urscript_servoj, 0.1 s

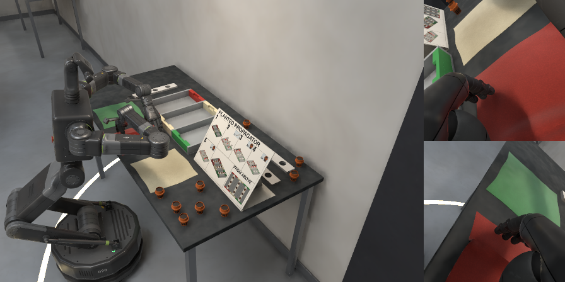R joints 92 17 -88 129 76 -59 14, 255 89 31, 0 0 -100, -16 99 0, 96, tips 15 -12 123, 21 106 124, 4 106 125, -13 106 122, -28 103 103. L joints 92 52 -85 118 96 -55 -19, 419 98 26, 0 -1 -100, -16 99 -1, 96, tips 15 12 123, 21 -103 125, 4 -106 126, -12 -107 121, -28 -104 102. Torso joints 178. Base. Camera 140 -1580 1157, 29 76 -59, 93 -36 1
servoj([1.5994, 0.3009, -1.5312, 2.2446, 1.3180, -1.0240, 0.2442]) # right
rq_move(0) # right
set_thumb([0.015, -0.012, 0.123]) # right
set_index([0.021, 0.106, 0.124]) # right
set_middle([0.004, 0.106, 0.125]) # right
set_ring([-0.013, 0.106, 0.122]) # right
set_little([-0.028, 0.103, 0.103]) # right
servoj([1.5988, 0.9151, -1.4894, 2.0641, 1.6734, -0.9585, -0.3280]) # left
rq_move(0) # left
set_thumb([0.015, 0.012, 0.123]) # left
set_index([0.021, -0.103, 0.125]) # left
set_middle([0.004, -0.106, 0.126]) # left
set_ring([-0.012, -0.107, 0.121]) # left
set_little([-0.028, -0.104, 0.102]) # left
set_torso([0.178])
set_base([0.000, 0.000, 0.0000])

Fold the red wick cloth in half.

servoj([1.5801, 0.3204, -1.5475, 2.2519, 1.2964, -1.0137, 0.2317]) # right
set_index([0.021, 0.105, 0.124]) # right
set_middle([0.004, 0.107, 0.125]) # right
set_little([-0.028, 0.105, 0.102]) # right
servoj([1.5902, 0.9067, -1.4946, 2.0616, 1.6590, -0.9506, -0.3222]) # left
set_thumb([0.015, 0.012, 0.124]) # left
set_index([0.021, -0.105, 0.125]) # left
set_middle([0.004, -0.107, 0.125]) # left
set_ring([-0.012, -0.106, 0.121]) # left
